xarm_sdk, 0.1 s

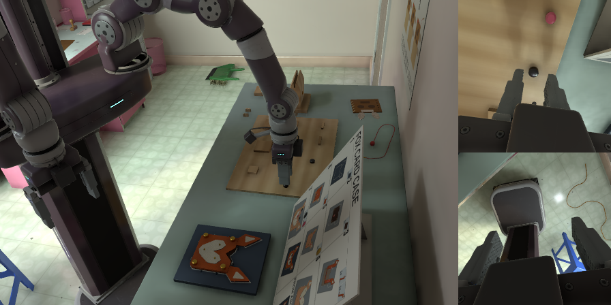R 287 -169 221, 0 0 -100, 0 -100 0, 94. L 474 317 47, 1 0 -100, 43 -90 1, 30. Base. Camera 962 -363 746, -58 57 -59, 75 65 -11
right.set_servo_cartesian([287.4, -168.6, 221.4, 179.9, 0.1, 0.0])
right.set_gripper_position(850)
left.set_servo_cartesian([473.7, 316.7, 46.9, 179.7, -0.3, 25.2])
left.set_gripper_position(273)
base.move(0.0, 0.0, 0.0)

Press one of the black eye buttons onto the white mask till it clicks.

right.set_servo_cartesian([287.4, -168.5, 221.5, 179.9, 0.1, 0.0])
left.set_servo_cartesian([473.8, 316.6, 44.3, 179.7, -0.3, 25.2])
base.move(-0.1, 0.0, 0.0)
